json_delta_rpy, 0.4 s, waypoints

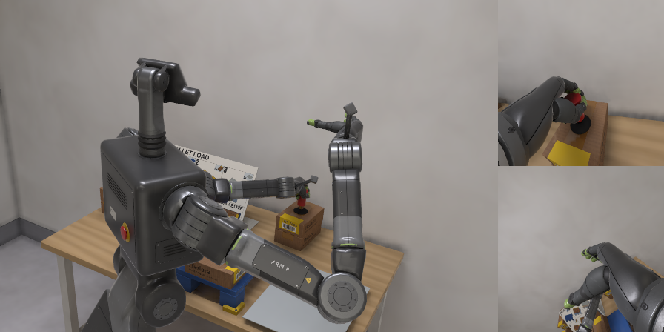R 432 -117 1392, 3 100 -3, 100 -3 -2, 96, tips 15 -12 123, 21 106 124, 4 106 125, -13 107 122, -28 104 102. L 720 297 900, 57 2 -82, -45 -83 -33, 0, tips 23 -54 117, 23 -64 123, 6 -70 124, -10 -29 83, -18 -32 68. Base. Camera -420 -1095 1832, 48 77 -41, 86 -51 5

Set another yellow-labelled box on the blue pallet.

{"right": {"position": {"x": 2.5, "y": 1.7, "z": -0.6}, "rotation": {"roll": 0.1, "pitch": 0.0, "yaw": 0.0}, "thumb": {"thumb_x": 0.0, "thumb_y": 0.1, "thumb_z": 0.0}}, "left": {"position": {"x": 0.6, "y": 0.1, "z": 28.5}, "rotation": {"roll": 0.6, "pitch": -0.3, "yaw": 0.3}, "thumb": {"thumb_x": -8.3, "thumb_y": -25.4, "thumb_z": -19.3}, "index": {"index_x": -2.0, "index_y": 16.5, "index_z": -5.3}, "middle": {"middle_x": -0.5, "middle_y": 15.9, "middle_z": -6.9}, "ring": {"ring_x": -0.6, "ring_y": -4.2, "ring_z": 7.5}, "little": {"little_x": -0.5, "little_y": -0.3, "little_z": -0.3}}, "base": {"forward": 0.1, "left": 0.0, "turn_left": 0.0}}
